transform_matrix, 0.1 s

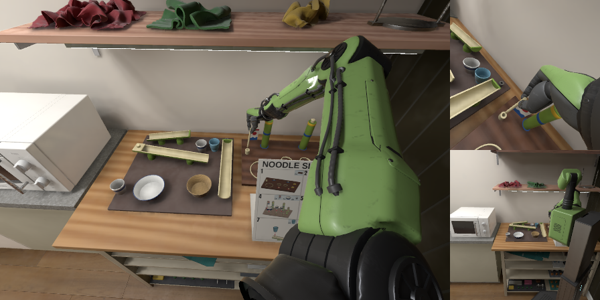R 545 -563 172, 11 -2 -99, 93 -34 11, 0, tips 15 35 124, 16 54 126, 6 44 70, -10 41 62. Base. Head -40 45. Camera 113 -53 695, 54 -45 -70, -64 -77 0
matrix: 0.343 0.933 0.108 0.545 0.939 -0.343 -0.016 -0.563 0.022 0.107 -0.994 0.172; gripper: 0.000; thumb: 0.015 0.035 0.124; index: 0.016 0.054 0.126; middle: 0.006 0.044 0.070; ring: -0.010 0.041 0.062
base: 0.000 0.000 0.000
head: -0.696 0.782

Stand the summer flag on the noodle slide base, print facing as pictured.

matrix: 0.343 0.935 0.095 0.546 0.939 -0.344 -0.004 -0.564 0.029 0.091 -0.995 0.170; gripper: 0.001; thumb: 0.015 0.039 0.123; index: 0.017 0.050 0.125
base: 0.000 0.000 -0.001
